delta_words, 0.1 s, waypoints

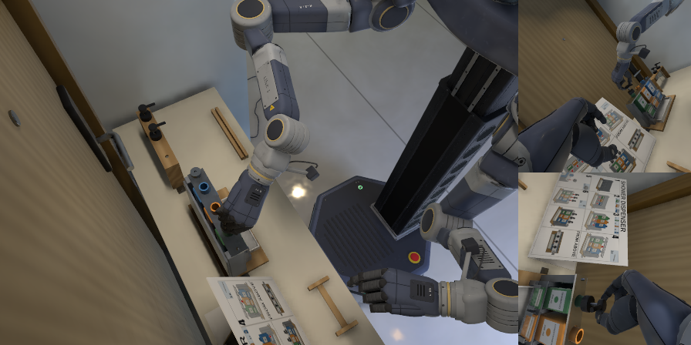R -76 824 356, -58 81 8, -12 1 -99, 8, tips 15 31 124, 15 63 125, 7 45 62, -10 43 56, -22 42 51. L 195 806 202, -57 82 10, 80 58 -16, 26, tips 15 -18 125, 15 -76 125, 6 -43 74, -10 -40 66, -21 -39 60. Base. Camera 1058, -1 87 50, 100 1 0

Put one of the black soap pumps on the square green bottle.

R left 1 down 5 near 1 close 8t501513496i502487496m500500500r500500500l500500500 L left 1 close 1t500500500i500500499m499500500r500500500l500501500 B500500500
